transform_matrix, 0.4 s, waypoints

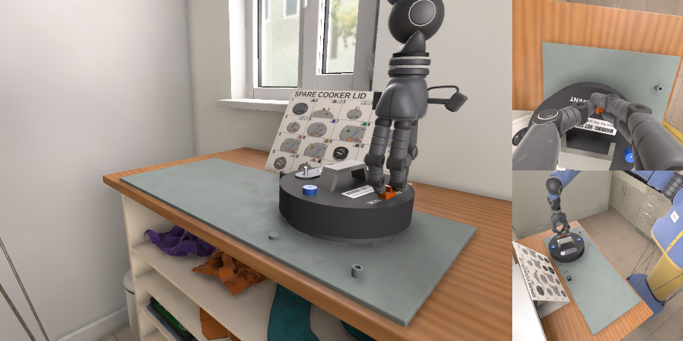R 812 -339 107, -2 1 -100, -94 -34 1, 0, tips 0 -13 175, 15 -2 172, -15 19 179. Base. Camera 362 -701 278, 43 86 -27, 89 -45 -1
matrix: 0.342 -0.939 -0.017 0.812 -0.940 -0.342 0.005 -0.339 -0.011 0.014 -1.000 0.107; gripper: 0.000; thumb: 0.000 -0.013 0.175; index: 0.015 -0.002 0.172; middle: -0.015 0.019 0.179
base: 0.000 0.000 0.000

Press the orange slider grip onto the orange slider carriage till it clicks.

matrix: 0.342 -0.940 -0.010 0.812 -0.940 -0.342 -0.004 -0.339 0.000 0.011 -1.000 0.109; thumb: 0.000 -0.004 0.172; index: 0.015 0.002 0.175; middle: -0.015 0.003 0.174
